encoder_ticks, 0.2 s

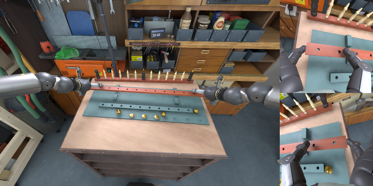R joints 99 69 -122 110 -24 -24 -144, 639 -343 109, 70 12 -70, -6 -97 -22, 91, tips 0 -52 145, 23 103 129, 0 56 146, -23 102 129. L joints 99 63 -124 102 -20 -16 -147, 670 328 101, 68 -18 -71, -3 -97 22, 91, tips 0 52 145, 23 -103 129, 0 -56 146, -23 -102 129. Torso joints 883. Base. Head 3 48. Camera 133 4 648, 67 3 -74, 5 -100 0
3175,2834,659,3295,1777,1777,413,91,0,-52,145,23,103,129,0,56,146,-23,102,129,3176,2770,634,3211,1815,1861,378,91,0,52,145,23,-103,129,0,-56,146,-23,-102,129,883,0,0,2048,2081,2590

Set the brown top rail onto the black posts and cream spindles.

3198,2770,690,3220,1729,1839,443,75,0,-52,145,23,102,130,0,22,144,-23,102,129,3213,2732,647,3161,1774,1911,414,76,0,52,145,23,-103,129,0,-21,144,-23,-103,130,882,0,0,2048,2081,2590
